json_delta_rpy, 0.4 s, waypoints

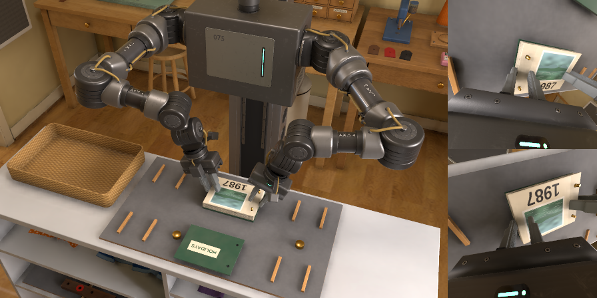R 416 19 44, 1 34 -94, 0 94 34, 24. L 415 160 42, 0 -36 -93, 0 -93 36, 23. Base. Camera 1309 403 1053, -70 -27 -66, -35 94 -1

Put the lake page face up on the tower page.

{"right": {"position": {"x": 0.1, "y": -4.0, "z": 0.0}, "rotation": {"roll": 0.7, "pitch": -0.1, "yaw": -0.1}, "grip": 0.21}, "left": {"position": {"x": 0.6, "y": 4.2, "z": -0.3}, "rotation": {"roll": -0.5, "pitch": -0.1, "yaw": -0.1}, "grip": 0.20}}
